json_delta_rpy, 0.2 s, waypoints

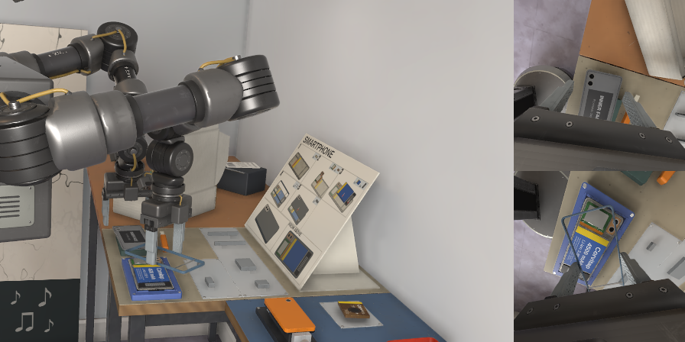R 403 -45 859, 1 -1 -100, 90 44 0, 73. L 423 232 845, 8 23 -97, 98 -19 3, 89. Camera -146 -1227 1366, 52 82 -23, 85 -52 9

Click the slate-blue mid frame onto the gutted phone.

{"right": {"position": {"x": -24.6, "y": 7.3, "z": -7.4}, "rotation": {"roll": 0.4, "pitch": 0.5, "yaw": -36.3}, "grip": 0.63}, "left": {"position": {"x": 0.7, "y": -0.3, "z": 0.4}}}
